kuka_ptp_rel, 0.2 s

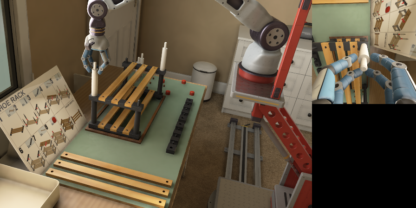R joints -23 55 67 -1 59 23, 827 269 301, 0 -2 -100, 100 0 0, 28, tips 18 -22 146, 18 22 146, -18 9 143, -18 -11 143. Torso joints 573. Base. Camera 327 1425 855, 17 -86 -49, -96 -25 11

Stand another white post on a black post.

PTP_REL {A1 0.00, A2 -1.73, A3 -0.69, A4 0.03, A5 2.42, A6 -0.06}
GRIP(34.6)
SET_middle({middle_x 0.0, middle_y 6.7, middle_z 2.2})
SET_ring({ring_x 0.0, ring_y -5.9, ring_z 1.6})
